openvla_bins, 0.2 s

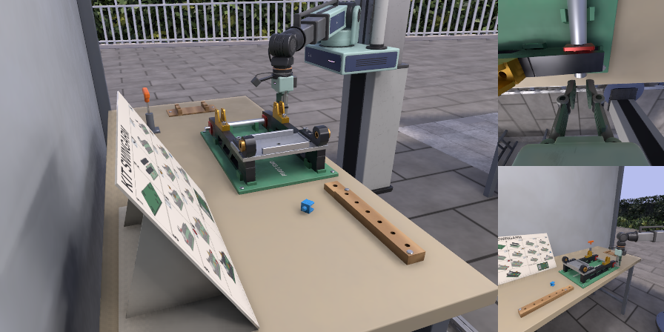R 113 -179 1276, 3 90 43, -31 -40 86, 18. Base. Camera 1237, -3 -90 -43

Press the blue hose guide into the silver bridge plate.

142 105 116 127 126 128 99 128 128 128
